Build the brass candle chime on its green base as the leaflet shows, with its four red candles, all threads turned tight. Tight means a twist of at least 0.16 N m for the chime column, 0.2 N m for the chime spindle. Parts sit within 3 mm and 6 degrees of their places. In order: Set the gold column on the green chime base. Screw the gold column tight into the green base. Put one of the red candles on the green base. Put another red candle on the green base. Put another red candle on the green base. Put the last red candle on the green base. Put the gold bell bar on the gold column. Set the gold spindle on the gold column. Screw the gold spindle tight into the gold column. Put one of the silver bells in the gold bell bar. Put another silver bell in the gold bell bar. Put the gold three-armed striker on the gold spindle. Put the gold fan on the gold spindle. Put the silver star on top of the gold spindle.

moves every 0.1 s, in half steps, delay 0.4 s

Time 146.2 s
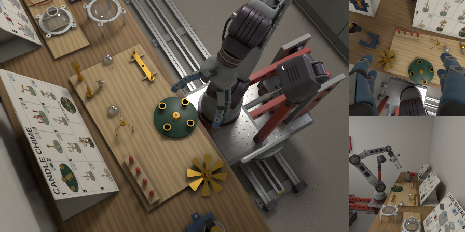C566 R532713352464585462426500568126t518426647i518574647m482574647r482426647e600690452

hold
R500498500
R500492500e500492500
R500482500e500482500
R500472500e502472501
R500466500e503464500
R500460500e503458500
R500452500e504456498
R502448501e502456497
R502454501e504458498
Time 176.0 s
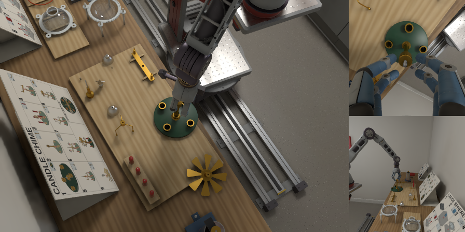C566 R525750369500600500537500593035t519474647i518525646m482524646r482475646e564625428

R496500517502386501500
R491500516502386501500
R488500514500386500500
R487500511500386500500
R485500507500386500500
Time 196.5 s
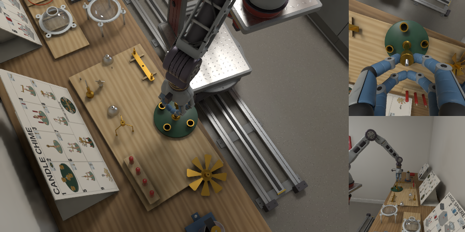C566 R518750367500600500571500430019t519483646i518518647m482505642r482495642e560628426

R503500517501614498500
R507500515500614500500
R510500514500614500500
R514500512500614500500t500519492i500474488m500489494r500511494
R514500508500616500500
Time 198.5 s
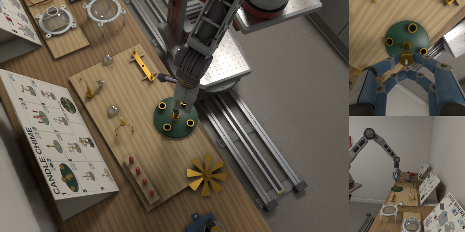C566 R525750369500600500529500596020t518482647i518518647m482506642r482494642e564625428

Rt500497500i500503500m500503500r500497500
Rt500494500i500507500m500511502r500490502
Rt500494500m500513503r500486503
Rt500497500i500503500m500513503r500487503
Rt500500499r500491502
Rm500505501r500495501
R500500500500492500500r500497501
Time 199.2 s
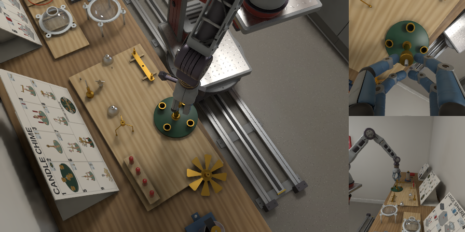C566 R525750369500600500534500594029t518477647i518522647m482511643r482490643e564625428

R501500508500452500500
R501500516500410500500
R500500517499390502500
R496500517499386502500m500501500
R491500516500386500500
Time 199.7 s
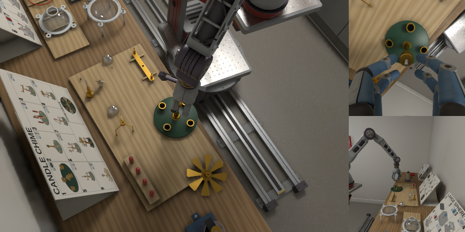C566 R525750369500600500533500594035t518475646i518526647m482523646r482477646e564625428

R488500514500386500500
R487500511500386500500
R484500508500384500500
R482502504500384500500
R482500502499386502500
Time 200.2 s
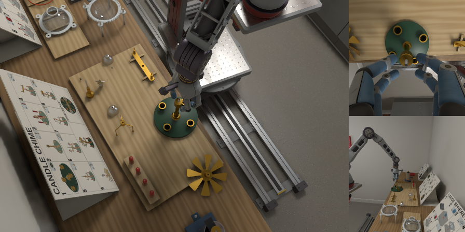C566 R525750373500600499440501580035t518475646i518526647m482525646r482475647e563624430

R483500496499386502500
R485500494500386500500
R485502490500386500500
R488500486499386502500
R492500484499386502500
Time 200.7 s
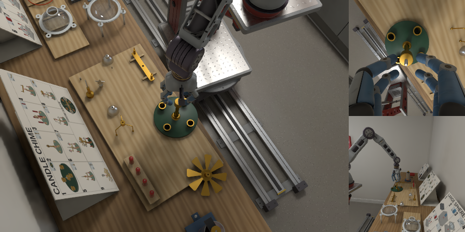C566 R520750375501600500401501485035t518475646i518526647m482525646r482475647e561624431

R496500485500386500500
R498500482500386500500
R503500482499384502500
R506500485499384502500
R509500484499386502500
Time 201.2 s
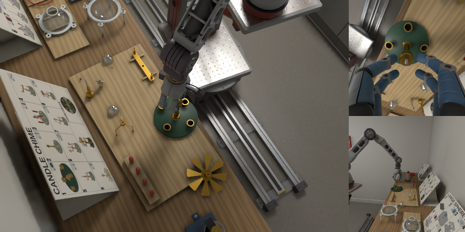C566 R517750372501600500466500406035t518475646i518526647m482525646r482475647e559627429

R512500486500386500500
R514500490500386500500
R516500494499386502500
R518500498499386502500
R519500501499386502500
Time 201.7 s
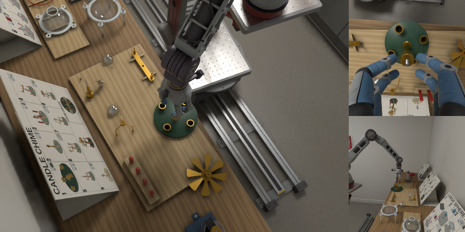C566 R518750367500600500567500426035t518475646i518526647m482525646r482475647e560628426

R515500503500394500500
R510498503500434500500
R504500501500476500500
hold
hold
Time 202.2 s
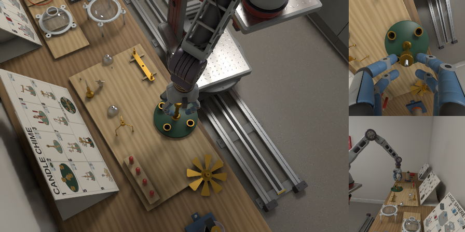C566 R522751366500600500597500524035t518475646i518526647m482525646r482475647e562627426

R497500500
Rt500501500i500497499m500499500r500502500
Rt500504500i500494499m500495500r500505500
Rt500508500i500491500m500492500
R500498500t500510500i500495500m500491500r500505500
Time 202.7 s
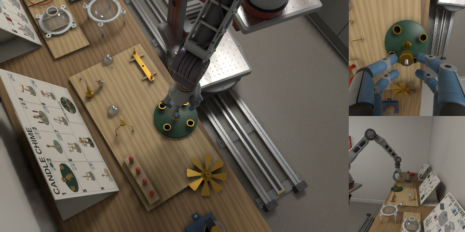C566 R523750367500600500586500551035t518475646i518526647m482525646r482475647e563627426

Rt500504500i500499500m500496500r500505500
Rt500499500i500501499m500496500r500505500
Rt500505498i500491497m500495498r500506498
Rt500514495i500478492m500483493r500517493
Rt500522491i500468486m500473486r500526486
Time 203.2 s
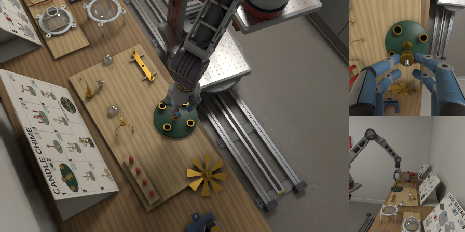C566 R523750367500600500586500551023t518482647i518520647m482517646r482481647e563627426

Rt500523489i500467484m500475486r500524486
R498500499502508501500t500524489i500467484m500481490r500519490
R492500497500548500500
R486500495500592500500
R484500498500612500500
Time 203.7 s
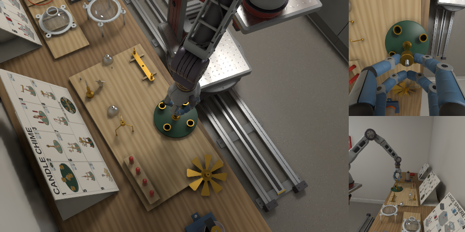C566 R523750367500600500586500551020t518483646i518518646m482505642r482494642e563627426

R483500500500616500500
R482500504500618500500
R484500508500618500500
R487500511498616499500
R489500512498616499500
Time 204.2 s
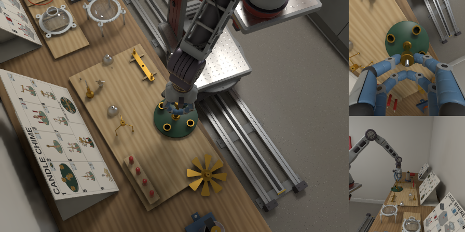C566 R520750366500600500599500486019t518483646i518519646m482505642r482494642e561628426

R492500514500616500500
R494500515500616500500
R498500516499618502500
R501498516499618502500
R505500513500616500500
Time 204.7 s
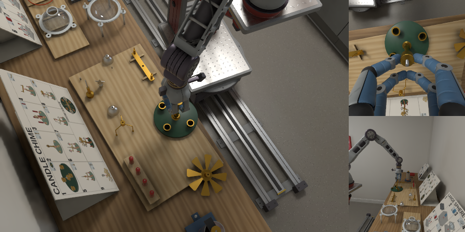C566 R517750369500600500533500405019t518483646i518518646m482505642r482494642e559628427

R508500513500616500500
R512500511500618500500
R514500508500618500500
R514500505500616500500
R513500502500608500500
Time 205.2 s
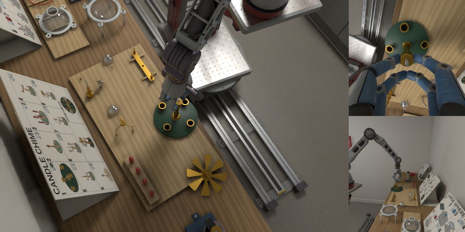C566 R518750373500600500431500427019t518483646i518518646m482505642r482494642e560626429

R509500501499570502500
hold
R499500502500504500500
hold
Rt500528485i500463479m500477485r500523485
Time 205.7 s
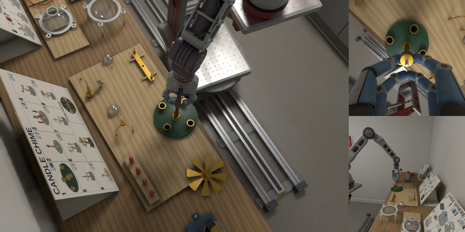C566 R522750375500600500402500521019t518483646i518518646m482505642r482494642e562624430

R499500502500508500500t500534480i500455470m500469477r500531477
R500500503500514500500t500535479i500454469m500468476r500532476
R502500501500518500500i500454469
R502498501500518500500
R502498501500518500500
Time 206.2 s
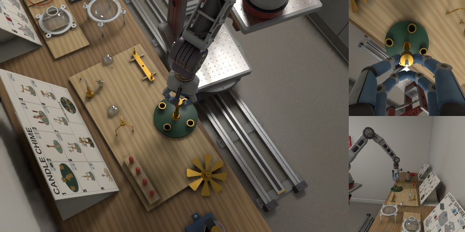C566 R522750374500600500404500527019t518483646i518518646m482504642r482494642e562624430

R502500501500518500500
R502500501502518501500
R502498501502518501500
R502498501500518500500
R502500501500518500500
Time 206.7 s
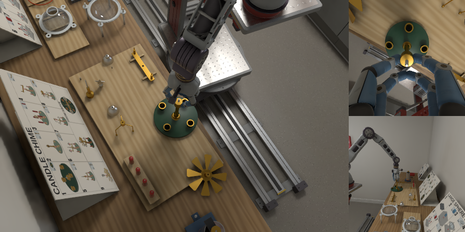C566 R523750374500600500410500543018t518483646i518518646m482504641r482495642e563624430

R502500501500518500500
R502498501500518500500
R502498501500518500500
R502500501500518500500
R502500501500520500500
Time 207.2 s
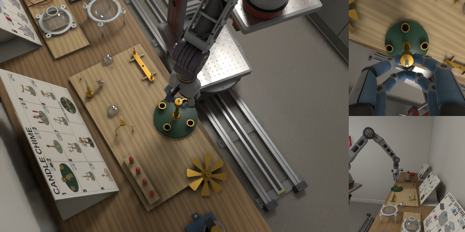C566 R524751374500600500418500558018t518483646i518518646m482504641r482495642e563624430

R502498501500520500500
R502498501500518500500
R502500501500518500500
R502498501500520500500
R502498501500518500500
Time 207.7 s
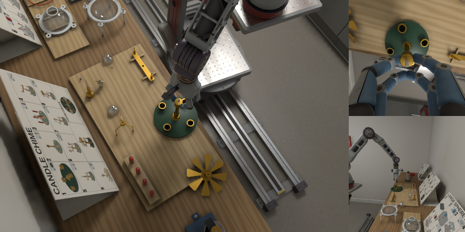C566 R524750373500600500430500571018t517483646i518518646m482504641r482495642e563624430

R502500501502514501500
R502498501502510501500
R502498501500508500500
R500498503500508500500
R500498503500508500500
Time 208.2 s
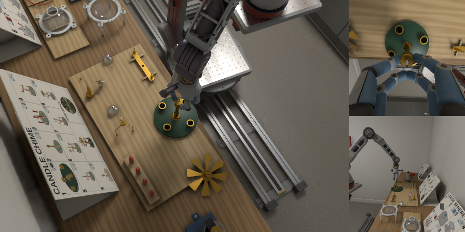C566 R525750373500600500442500581018t517483646i518518646m482504641r482495642e563624430

R502498501500506500500t502535479i499454469
R502498501500506500500i499454469
R502498501500508500500i499453468
R502498501500508500500i498453468
R502498501500508500500i498454469
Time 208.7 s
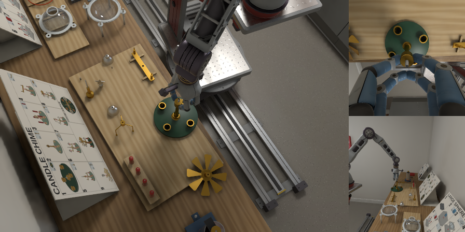C566 R525750372500600500447500585018t517483646i518518646m482504641r482495642e564624429

R502498501500508500500i498454469
R502498501500508500500i498454469
R502498501500512500500i498453469
R502498501500518500500i498453469
R501498498500520500500i498454469
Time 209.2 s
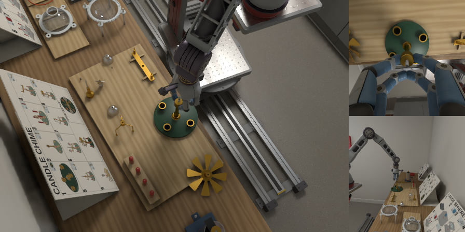C566 R525750372500600500452500588018t517483646i518518646m482504641r482495642e564624429

R501498498500518500500i498454469
R500498500500514500500i498453468
R500500500500512500500i498454468
R500500500500500500500i498454469
Ri497454469
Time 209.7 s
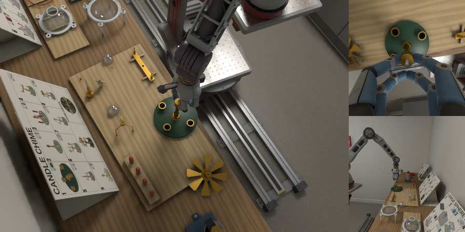C566 R525750372500600500464500593018t517483646i518518646m482504641r482495642e564624429

Ri497453468
Ri497453468
Ri497453468
Rt502533481i498455471m500470478r500531478
Rt501517493i498476490m500484491r500516491
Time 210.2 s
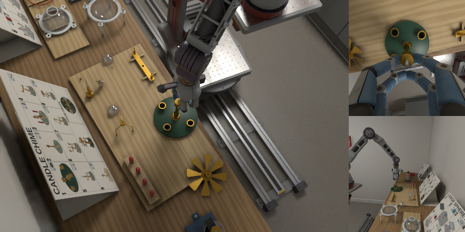C566 R525750372500600500466500594019t517483646i518518646m482504642r482494642e564624429

Rt500499500i500499500m500499500r500501500
Ri500501500m500501500r500499500
hold
Rt500500499m500500499r500500499
Rt500499500i500501500m500500499r500500499
Rt500495500i500504500m500506501r500495501
Rt501491500i500509500m500515503r500486503
Rt502492500m500517504r500484504
Rt502497500i500504500m500514503r500487503
Rt501500500m500509502r500492502
Ri500499500
hold
